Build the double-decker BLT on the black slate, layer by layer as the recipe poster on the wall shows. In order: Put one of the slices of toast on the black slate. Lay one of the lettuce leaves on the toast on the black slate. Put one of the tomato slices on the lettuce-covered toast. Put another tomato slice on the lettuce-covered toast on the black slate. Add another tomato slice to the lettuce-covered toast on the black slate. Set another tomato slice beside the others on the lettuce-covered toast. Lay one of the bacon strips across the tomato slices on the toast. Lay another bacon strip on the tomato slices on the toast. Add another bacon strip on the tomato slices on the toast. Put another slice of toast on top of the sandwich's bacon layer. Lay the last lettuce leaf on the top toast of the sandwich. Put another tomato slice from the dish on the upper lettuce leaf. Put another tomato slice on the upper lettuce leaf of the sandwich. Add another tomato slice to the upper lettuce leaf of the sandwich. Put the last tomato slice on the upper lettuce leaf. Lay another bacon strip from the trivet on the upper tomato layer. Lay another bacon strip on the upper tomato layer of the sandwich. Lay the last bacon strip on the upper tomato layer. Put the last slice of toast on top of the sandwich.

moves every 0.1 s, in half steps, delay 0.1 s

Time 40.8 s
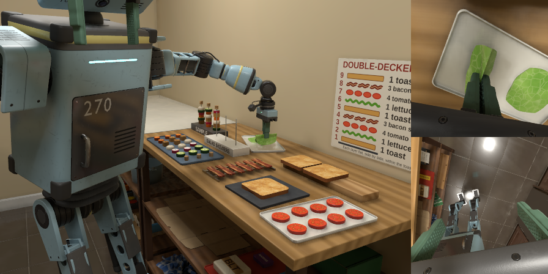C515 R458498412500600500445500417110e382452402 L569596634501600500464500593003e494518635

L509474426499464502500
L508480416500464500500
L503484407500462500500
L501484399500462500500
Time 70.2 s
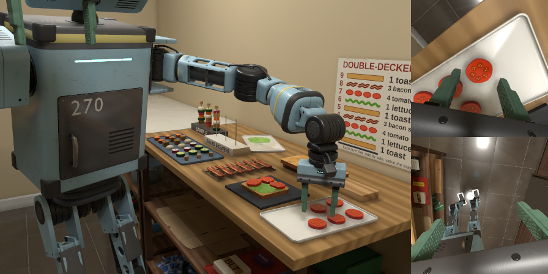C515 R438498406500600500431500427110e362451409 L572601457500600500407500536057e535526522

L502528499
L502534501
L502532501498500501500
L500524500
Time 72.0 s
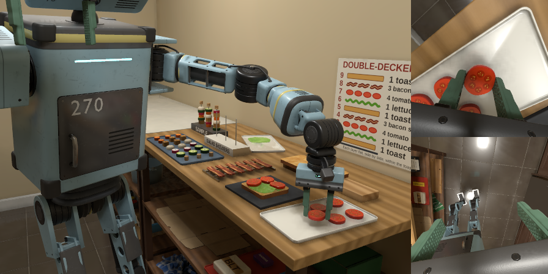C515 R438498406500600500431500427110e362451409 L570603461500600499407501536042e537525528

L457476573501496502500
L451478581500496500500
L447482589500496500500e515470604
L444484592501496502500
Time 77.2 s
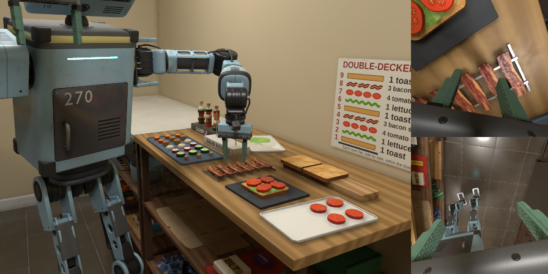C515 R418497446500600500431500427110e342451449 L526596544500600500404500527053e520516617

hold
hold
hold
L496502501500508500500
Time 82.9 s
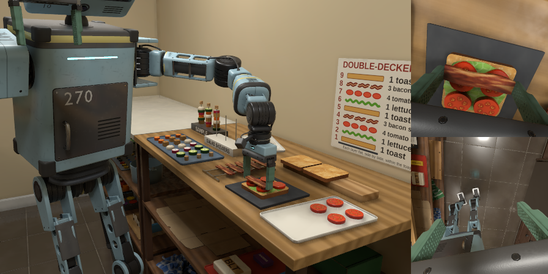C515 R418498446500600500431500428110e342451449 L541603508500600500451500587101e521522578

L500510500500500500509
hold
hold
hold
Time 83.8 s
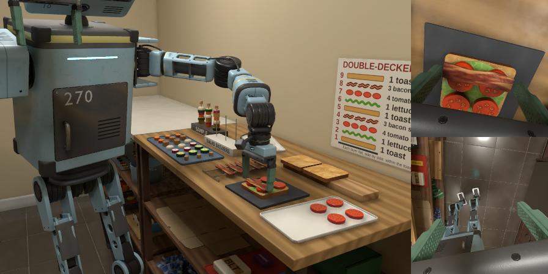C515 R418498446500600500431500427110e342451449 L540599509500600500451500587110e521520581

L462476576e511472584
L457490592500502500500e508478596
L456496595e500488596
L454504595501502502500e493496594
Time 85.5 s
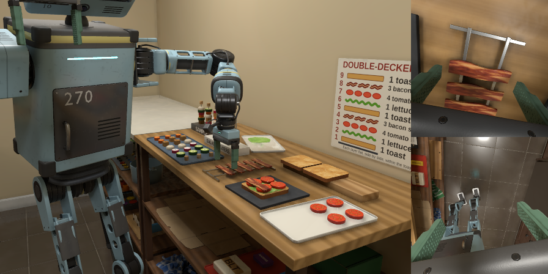C515 R418498446500600500431500428110e342451449 L519603554500600500455500589110e518518625

L502522499502502499500
L500520500
L500516500
L500510500
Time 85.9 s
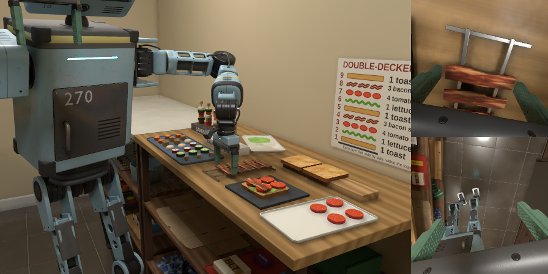C515 R418498446500600500431500428110e342451449 L519608554500600501455500589110e518519623

L500506500
hold
hold
L500500500500500500490
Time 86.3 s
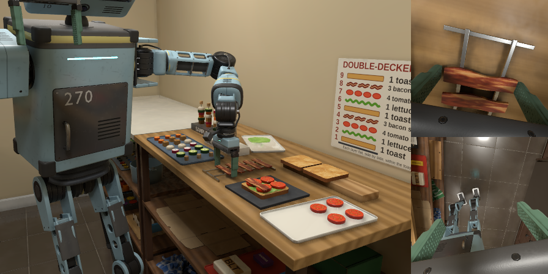C515 R418498446500600500431500427110e342451449 L519609554500600501455500589110e518520623

hold
hold
hold
hold
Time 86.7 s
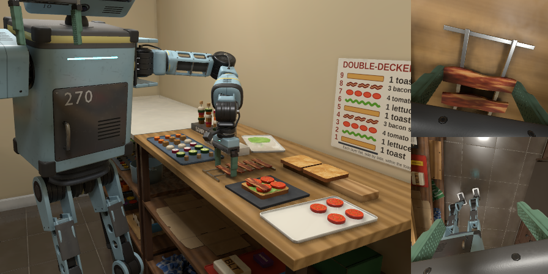C515 R418498446500600500431500427110e342451449 L519609554500600501455500589102e518520623

hold
L503478495
L510456484500498500500
L530454460
L547464434501498502500e518484442
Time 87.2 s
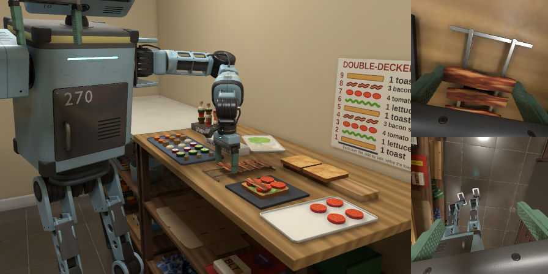C515 R418498446500600500431500427110e342451449 L521603551501600501454500589101e519518621

L557474418e521488425
L560480415500498500500e517494420
L559486418e513498419
L559486418498498499500e506500417
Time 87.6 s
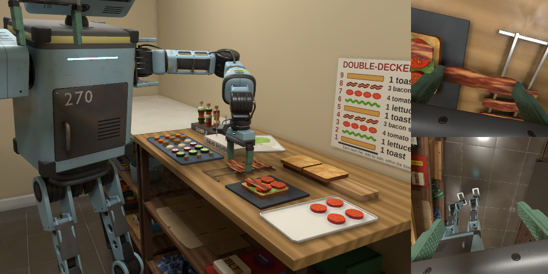C515 R418498446500600500431500428110e342451449 L533598534499600501453499588101e523516603

L557494420e501506414
L555498421500498500500e496510411
L544510437500498500500e494516425
L531514457
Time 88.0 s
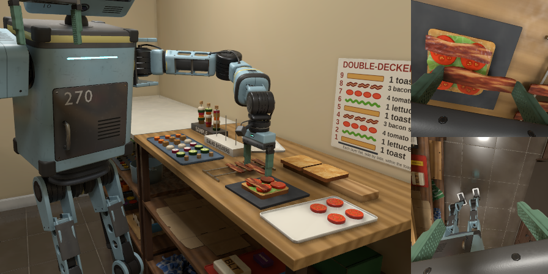C515 R418498446500600500431500427110e342451449 L544596518499600500452499588101e523517588

L517508480
L505504496
hold
hold
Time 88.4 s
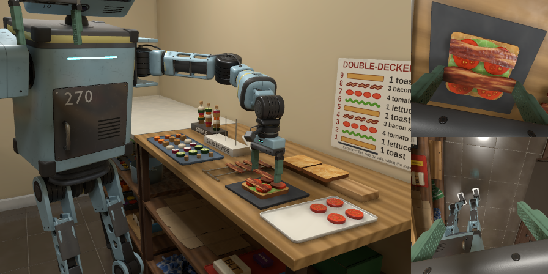C515 R418498446500600500431500427110e342451449 L548598512499600500452500588101e522519581

L502512499499498498500
L501522498
L500528500
L500524500
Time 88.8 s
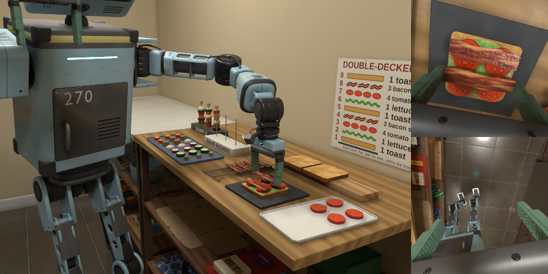C515 R418498446500600500431500428110e342451449 L548601512500600500451501587101e521522580

L500518500
L500510500500500500509
hold
hold
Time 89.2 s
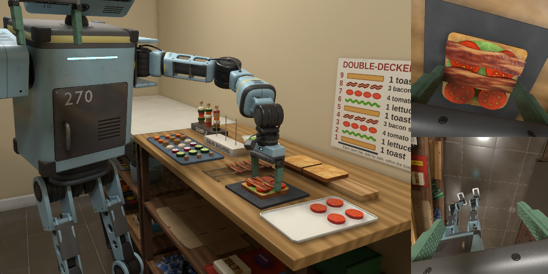C515 R418498446500600500431500428110e342451449 L548604512500600500451500587110e521523580

hold
hold
hold
L499476502
L495454512
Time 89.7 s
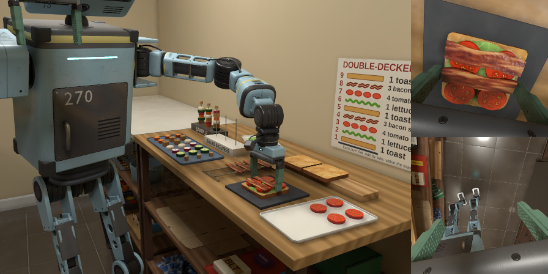C515 R418498446500600500431500428110e342451449 L548604512500600500451500587110e521522581

L482456543e511466557
L465476577502502499500e510470587
L458490596e503480601
L458496596501502502500e496488604
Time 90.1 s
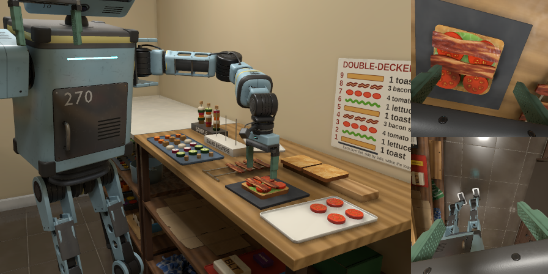C515 R418498446500600500431500428110e342451449 L543596524501600500452500588110e523516597

L458502596501502502500e490494599
L457506594501502502500e485498596
L457510592500502500500e478500592
L460516587500502500500
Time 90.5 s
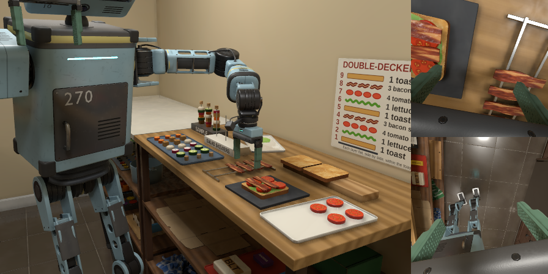C515 R418498446500600500431500428110e342452449 L534597545500600500453500588110e520515619

L470520567501502502500
L478526546
L490518522
L498506507500502500500
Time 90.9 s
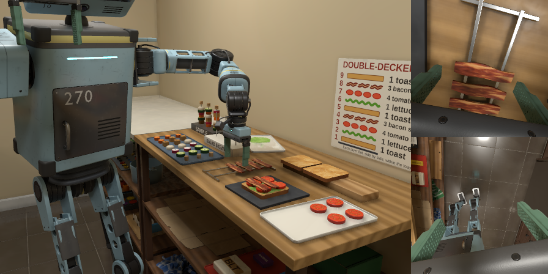C515 R418498446500600500431500427110e342451449 L528601558500600500454500589110e516517629

hold
hold
L500510500
L500520500
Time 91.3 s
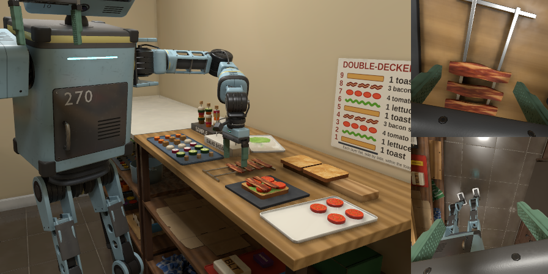C515 R418498446500600500431500427110e342451449 L528602558500600500455500589110e516517629

L500524500
L500522500
L498520501
L500516500
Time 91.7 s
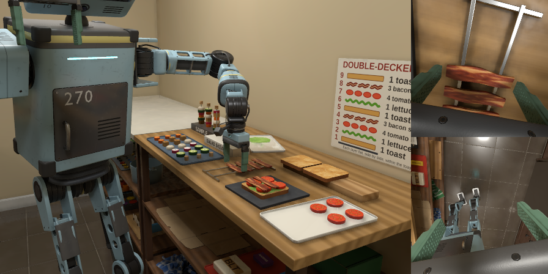C515 R418498446500600500431500428110e342451449 L528606558500600500455500589110e516518628

L501510498
L499506498
hold
hold
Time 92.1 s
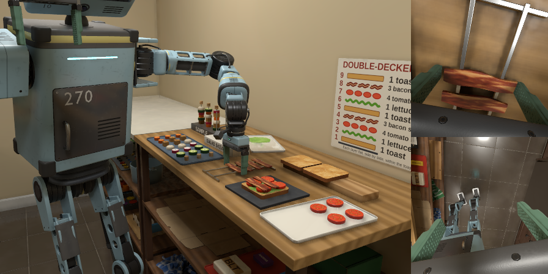C515 R418498446500600500431500427110e342451449 L528609558500600500455500589110e517519627

L501500502500500500490
hold
L500500500
hold
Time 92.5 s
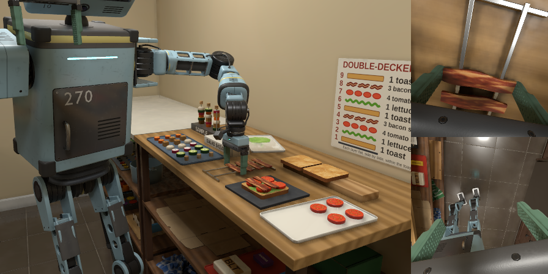C515 R418498446500600500431500427110e342451449 L528609559500600500455500589103e517519627

hold
hold
L505476494
L510456484
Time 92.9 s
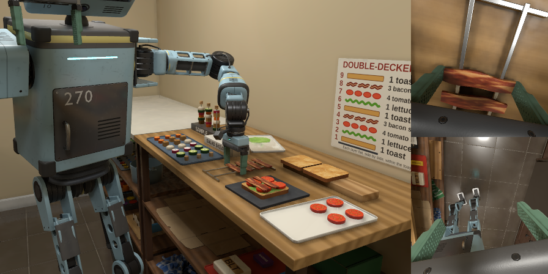C515 R418498446500600500431500428110e342451449 L528609558500600500455500589101e517519627

L527454458500498500500
L544464432e524486434
L552474417e526486419
L556480414500498500500e522494414
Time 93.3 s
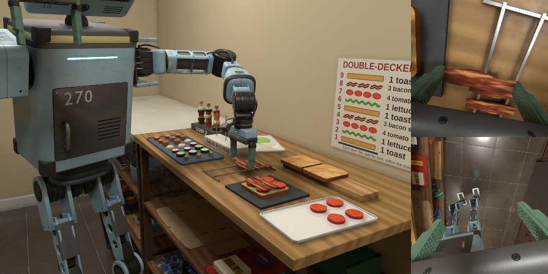C515 R418498446500600500431500428110e342451449 L536599545500600500454500589101e521516616

L556484414e517500409
L554490417500498500500e512504407
L556492414e505508405
L553500419e498514404
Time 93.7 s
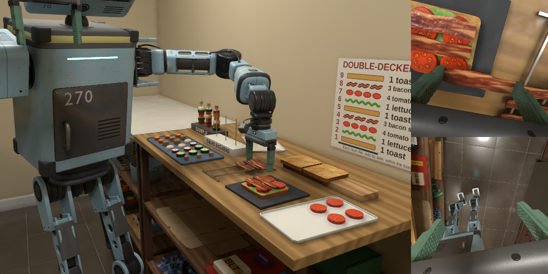C515 R418498446500600500431500427110e342451449 L547596529499600500453499588101e523516600

L543506435499498498500e495514420
L529514458
L515510479
hold
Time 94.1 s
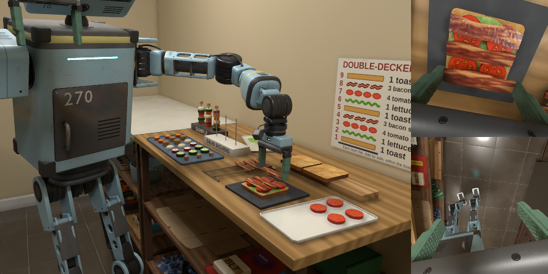C515 R418498446500600500431500427110e342451449 L555598516500600500452499588101e522520582

hold
hold
L502512501
L502524501500498500500
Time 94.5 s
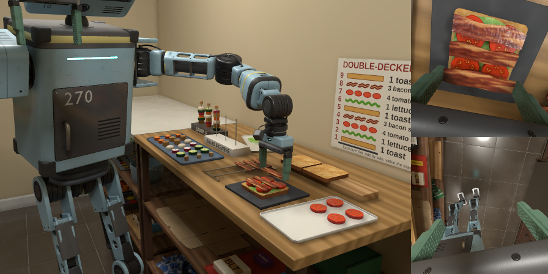C515 R418498446500600500431500427110e342451449 L555598516500600500452500588101e522520582

L500528500
L500526500
L500518500
L500510500500500500509
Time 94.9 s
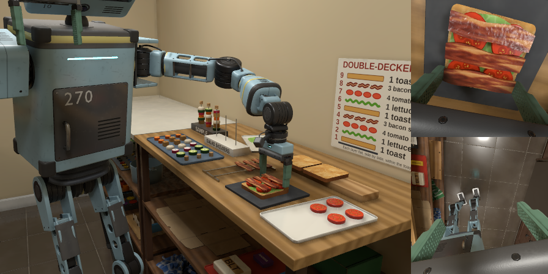C515 R418498446500600500431500428110e342451449 L555604516500600500451500587101e521523581

hold
hold
hold
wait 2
L500480500499498498500
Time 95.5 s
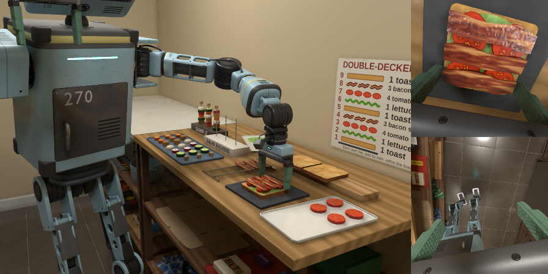C515 R418498446500600500431500428110e342451449 L555604516500600500451500587110e521523580

L502460499499494496500
L504458499495486491500
L507468502495476483460
L513476502494472481460e504472522
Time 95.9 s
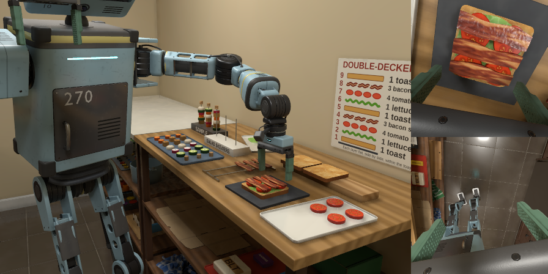C515 R418498446500600500431500427110e342451449 L556597516508600498442506581102e522519585

L517476501494472479460
L520478504494470479460
L523478506494470479467
L528482508494470481500
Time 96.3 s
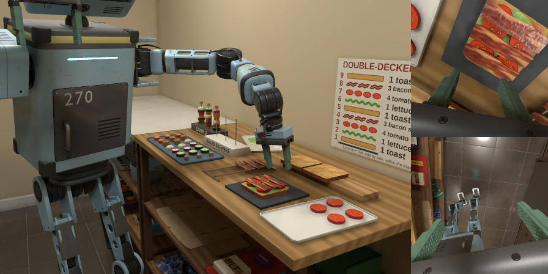C515 R418498446500600500431500428110e342451449 L560592517522597496429518568052e523515588

L530484508494472481500
L530488510494472479500
L530490510494470479500
L533492511494470481500
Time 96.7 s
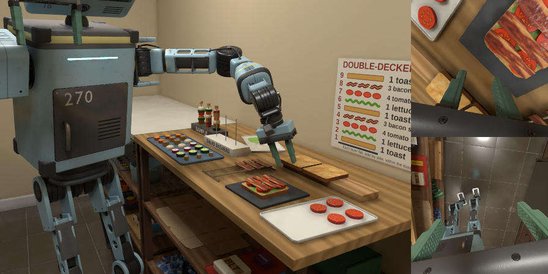C515 R418498446500600500431500427110e342451449 L567589519539592499419535548040e523513589

L533492511494472481500
L533496511496472478500e499496490
L533498511496472478500e498498486
L533498511494470479500e498504486
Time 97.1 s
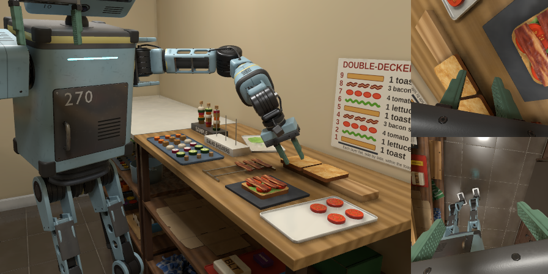C515 R418498446500600500431500428110e342452449 L574588521553585505418549528040e523513587

L533500513494470479500e497508484
L529506514494472481500
L529506512494472481500
L527508513494470479500
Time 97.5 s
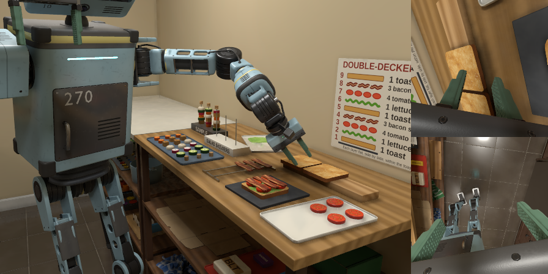C515 R418498446500600500431500427110e342451449 L581588524563576514422563507040e522515584

L524510511494470479500
L522514510494472479500
L519516509494472479500
L513518509496472480500
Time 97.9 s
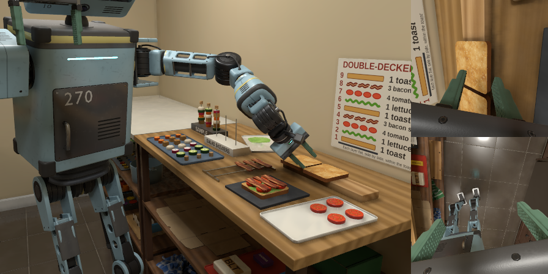C515 R418498446500600500431500427110e342451449 L586591526570567525434574487040e521521577

L509518508496472480500
L506516505495478485500
L503514503497484489500
L501508502498490494500
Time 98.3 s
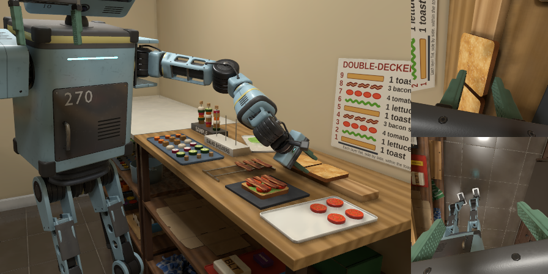C515 R418498446500600500431500427110e342451449 L588594528572560535446580475040e519525572

hold
hold
hold
L507518502
L514534506
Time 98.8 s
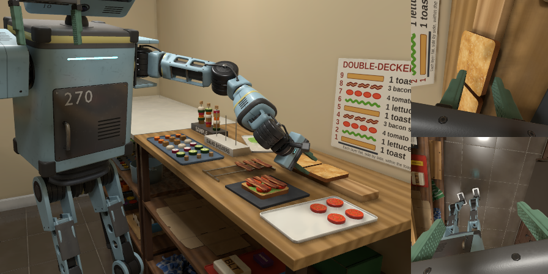C515 R418498446500600500431500427110e342451449 L588595528572559536448581473040e518528569

L517536509
L520526511
L522518512e493510492
L522512512500502500500
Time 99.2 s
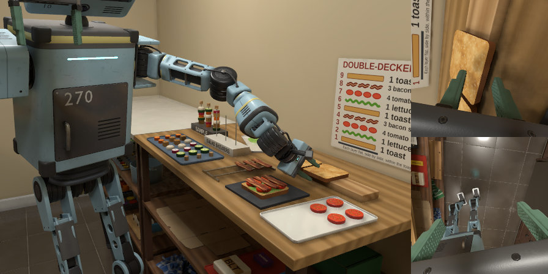C515 R418498446500600500431500428110e342451449 L592602530572559537447581473040e516533567

L522508512
L520508511500500500490
L512500505501500496500
L499496498504500493481
